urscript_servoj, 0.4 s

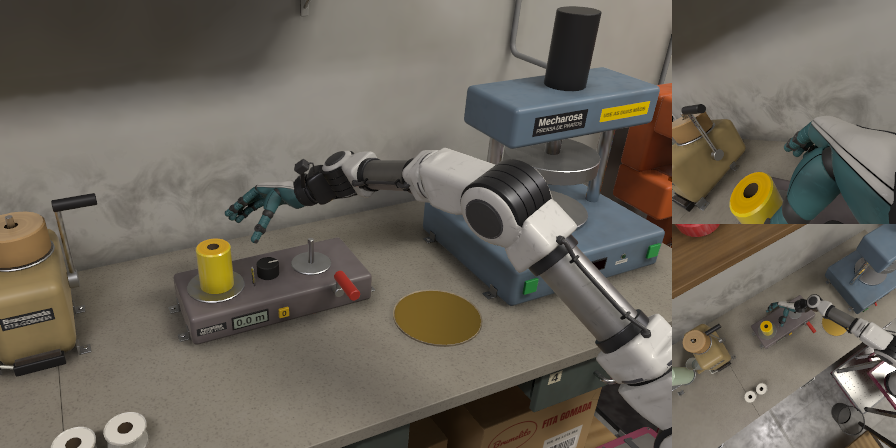R joints 62 48 -16 63 79 38 -21, 706 -852 204, 77 11 -63, 15 -99 1, 96, tips 15 -12 123, 21 104 125, 4 107 125, -13 107 122. Camera 979 225 834, -35 -79 -50, -91 40 1
servoj([1.0758, 0.8434, -0.2717, 1.0942, 1.3773, 0.6647, -0.3607])
rq_move(0)
set_thumb([0.015, -0.012, 0.123])
set_index([0.021, 0.104, 0.125])
set_middle([0.004, 0.107, 0.125])
set_ring([-0.013, 0.107, 0.122])

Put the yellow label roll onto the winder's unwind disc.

servoj([1.1034, 0.7527, -0.2952, 1.1422, 1.3302, 0.7311, -0.3280])
set_index([0.021, 0.106, 0.124])
